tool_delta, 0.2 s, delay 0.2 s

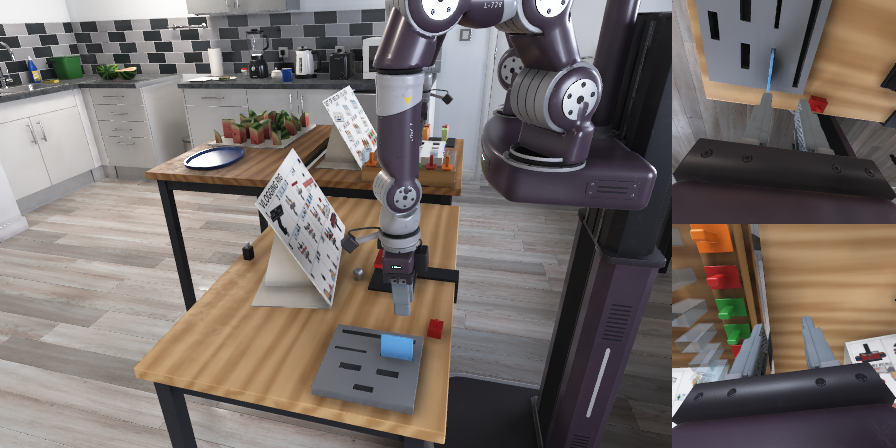R 250 365 1375, -1 100 0, -13 -1 -99, 43. L 108 474 649, 8 100 2, 27 -4 96, 30. Base. Camera 607, -2 43 90, 100 3 0

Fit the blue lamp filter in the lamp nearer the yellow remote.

R499500500500500500500 L509478531505508500500 B500500500
